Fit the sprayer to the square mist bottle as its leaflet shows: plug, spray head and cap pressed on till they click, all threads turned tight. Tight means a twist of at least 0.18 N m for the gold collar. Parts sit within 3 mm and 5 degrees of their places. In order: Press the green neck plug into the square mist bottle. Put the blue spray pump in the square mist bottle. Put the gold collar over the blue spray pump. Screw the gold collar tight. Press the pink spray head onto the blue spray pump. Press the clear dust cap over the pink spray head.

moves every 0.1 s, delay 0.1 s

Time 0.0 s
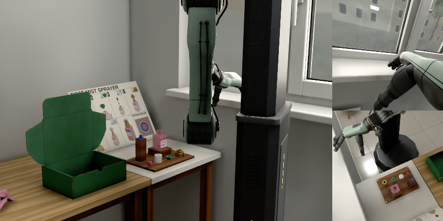C513 R565601743511583554590468530115t519487648i527625649m505626650r484626645e526601622

hold
Rm500498500
Ri497500500m500477498r500488501
Ri495500500m501448482r500451492
Ri493500499m502435455r502430465
Rm502452449r503439437
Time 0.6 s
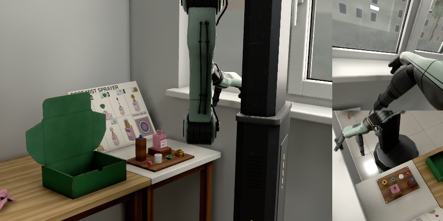C513 R565601743511583554590468530100t519487648i524624649m506587641r483594644e526601622

Rm502479463r504471444
Rm501495485
Rm501498492r500500491
Ri499500500m500499494
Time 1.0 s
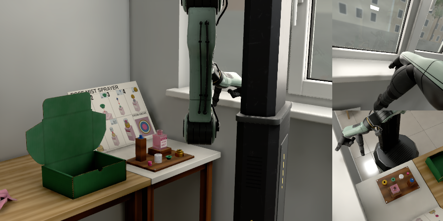C513 R565600743511583554590468530081t520487647i520621650m508553595r487549581e526601622

R496500500499499500500t500503501i500497500
R491500500498498499500t500507501i500494500
R482501500497495499500t500510501i500491500
R471503500495491498500t500511501i500491500
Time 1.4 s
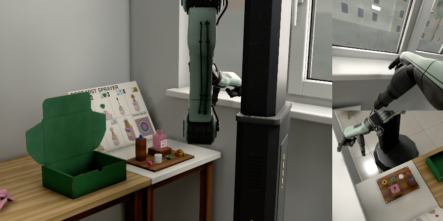C513 R562601743511584553589468533073t520492649i520615650m508552589r487549580e526601622

R465507499492488497500t500510500i500490500
R463512499491486497500t500511500i500489498
R464516500491485497500t500510500i500489492
R465520501490485497500t500508497i501490486
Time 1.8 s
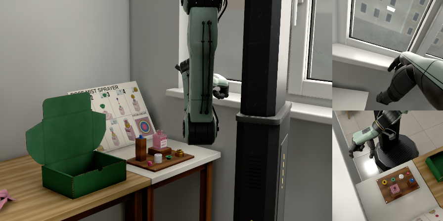C513 R546605743505589545579469552052t520505649i520602649m508552589r487549580e526601621

R467523500490485498500t500509491i502491483
R467524500490485498500t501510485i502491488
R468526500490485497500t502510483i501496494
R468528501491485497500t502509488i501496499
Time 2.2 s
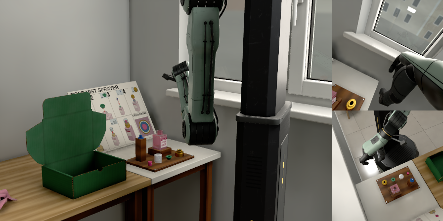C513 R532615742502595531564475573033t521518638i522589631m508552589r487549580e526601621

R467529501491485498500t501505494i501497500
R466530500491485498500t500503498i500497500
R466530500491486498500
R467529500492487498500t500502500
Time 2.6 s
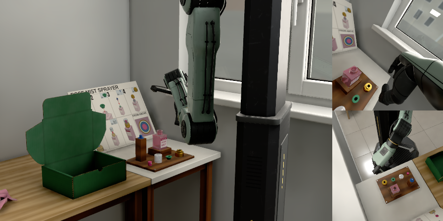C513 R517628742501598517545484588025t522525629i522585631m508552589r487549580e525601622

R472526500493489498500t500503500
R477522500495492499500t500503499i500497499r500500499
R484515500497494500500t500501500i500499500
R491509500498497500500t500501500
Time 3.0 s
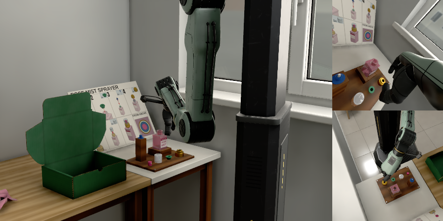C513 R505639742502600508531492595021t522528628i523584630m508552589r487549580e524601626

R496505500499498500500i500501500
R498502500i500501500
hold
hold
hold
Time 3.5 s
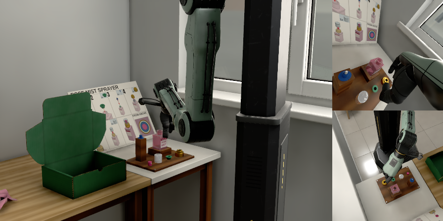C513 R503641742502600507528493596021t522529629i523584630m508552589r487549579e524601627

R501502499
R501506499
R501518498
R501528498
R501528498
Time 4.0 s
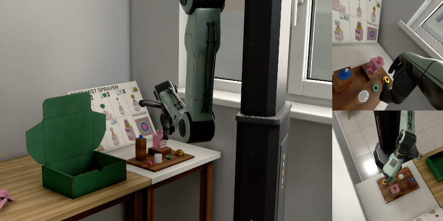C513 R504645741502600507528493596021t522529629i523584630m508552589r487549579e524601626

R500523498
R500516499500501500500
R500510500
R500504500500500500500
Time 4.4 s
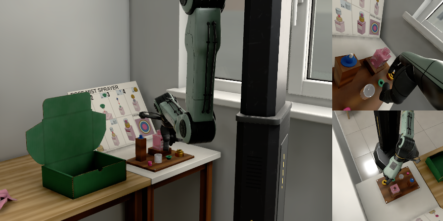C513 R504655741502600507529493595021t522528629i523584630m508552589r487549579e524601625

hold
hold
R501506500
R501513500
